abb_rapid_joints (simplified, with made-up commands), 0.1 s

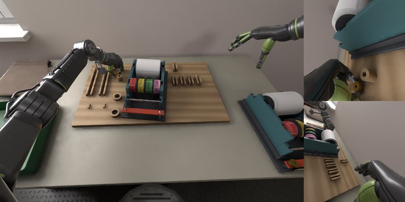R joints 83 62 -69 72 114 -68 -37, 569 -354 220, 6 19 -98, 71 68 18, 96, tips 15 -12 123, 21 106 124, 4 107 126, -12 107 121, -28 104 102. L joints 64 21 -49 46 69 -58 -53, 693 187 34, 22 14 -97, -53 85 0, 9, tips 15 -30 124, 16 -65 125, 7 -44 66, -9 -40 58, -21 -40 53. Torso joints 343. Base. Head 0 52. Camera 99 -2 545, 62 0 -79, 0 -100 0
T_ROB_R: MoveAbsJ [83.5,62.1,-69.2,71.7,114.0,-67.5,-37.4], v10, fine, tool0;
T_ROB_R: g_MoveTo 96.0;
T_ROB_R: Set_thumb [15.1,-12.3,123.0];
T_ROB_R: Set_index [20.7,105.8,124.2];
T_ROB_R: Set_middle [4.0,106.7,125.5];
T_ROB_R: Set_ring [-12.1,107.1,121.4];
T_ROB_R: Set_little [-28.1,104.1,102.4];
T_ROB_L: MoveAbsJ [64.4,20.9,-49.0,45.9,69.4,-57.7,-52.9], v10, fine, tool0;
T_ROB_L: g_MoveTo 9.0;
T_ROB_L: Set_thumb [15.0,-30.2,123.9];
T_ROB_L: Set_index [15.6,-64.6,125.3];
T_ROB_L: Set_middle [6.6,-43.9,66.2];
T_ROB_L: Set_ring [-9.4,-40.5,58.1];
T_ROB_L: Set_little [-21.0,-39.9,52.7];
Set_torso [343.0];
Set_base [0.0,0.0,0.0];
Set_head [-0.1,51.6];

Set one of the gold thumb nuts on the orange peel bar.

T_ROB_R: MoveAbsJ [83.5,62.2,-69.2,71.8,114.0,-67.5,-37.4], v10, fine, tool0;
T_ROB_R: Set_thumb [14.9,-12.8,123.1];
T_ROB_R: Set_middle [4.0,107.2,125.5];
T_ROB_R: Set_ring [-12.1,106.1,121.4];
T_ROB_R: Set_little [-28.0,105.0,101.6];
T_ROB_L: MoveAbsJ [65.4,22.1,-49.0,49.1,68.8,-59.9,-50.2], v150, fine, tool0;
T_ROB_L: g_MoveTo 0.0;
T_ROB_L: Set_thumb [16.0,-40.2,121.9];
T_ROB_L: Set_index [16.6,-54.6,123.3];
T_ROB_L: Set_middle [6.6,-43.9,63.2];
T_ROB_L: Set_ring [-10.4,-41.5,56.2];
T_ROB_L: Set_little [-21.0,-40.5,51.4];
